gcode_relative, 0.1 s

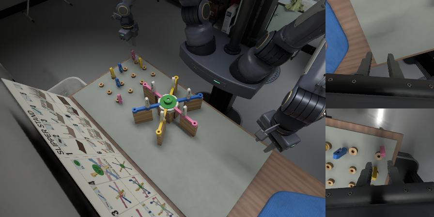R 309 -426 125, 0 0 -100, -96 -28 0, 32. L 395 378 210, 0 0 -100, -40 -92 0, 32. Base. Camera 814 332 817, -39 -41 -83, -70 71 -2

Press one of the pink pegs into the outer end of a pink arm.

T1 G91 G1 X-0.8 Y-2.6 Z-8.4 A0.2 B0.1 C0.3 S31.9
T2 G91 G1 X0.1 Y-0.3 Z0.1
